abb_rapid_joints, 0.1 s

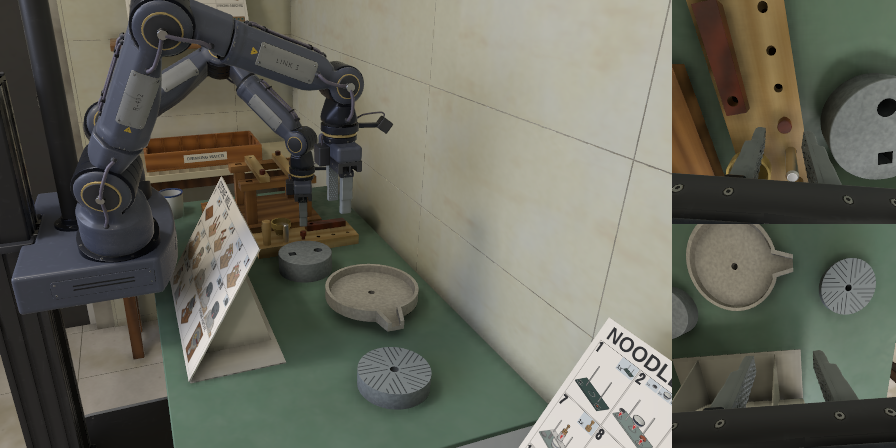R joints 14 21 7 90 -24 68 2, 471 -329 322, 0 0 -100, 0 -100 0, 59. L joints 6 62 20 85 -53 50 29, 533 117 93, 1 0 -100, -27 -96 -1, 37. Torso joints 585. Base. Camera 114 -1280 726, 32 86 -41, 94 -34 1
T_ROB_R: MoveAbsJ [13.9,21.3,7.2,89.7,-24.2,68.3,1.7], vmax, fine, tool0;
T_ROB_R: g_MoveTo 59.2;
T_ROB_L: MoveAbsJ [5.6,61.8,19.8,84.7,-52.6,50.2,28.9], vmax, fine, tool0;
T_ROB_L: g_MoveTo 37.4;
Set_torso [584.7];
Set_base [0.0,0.0,0.0];

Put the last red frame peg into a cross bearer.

T_ROB_L: MoveAbsJ [6.6,65.1,19.3,83.3,-53.9,48.5,28.9], vmax, fine, tool0;
